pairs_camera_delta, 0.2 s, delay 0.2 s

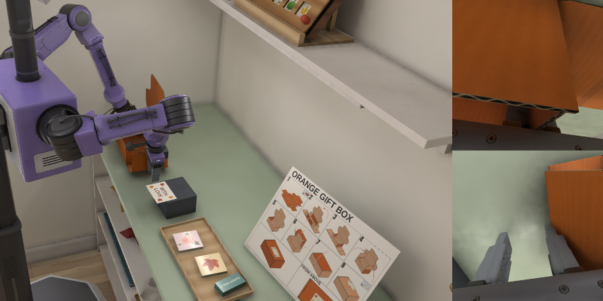R -269 84 1789, -15 75 65, -35 -65 67, 45. L -376 -80 2062, 34 70 62, -36 -51 78, 7. Base. Camera 1874, 9 -84 -53

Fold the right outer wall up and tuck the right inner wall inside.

R: position x=-9 y=-45 z=+14 rotation rx=+12.0 ry=-1.9 rz=+5.1 grip=+3 | L: position x=-2 y=+11 z=+8 rotation rx=+0.4 ry=+0.4 rz=+0.4 grip=-7 | base forward=+0 left=+0 turn_left=+0.0
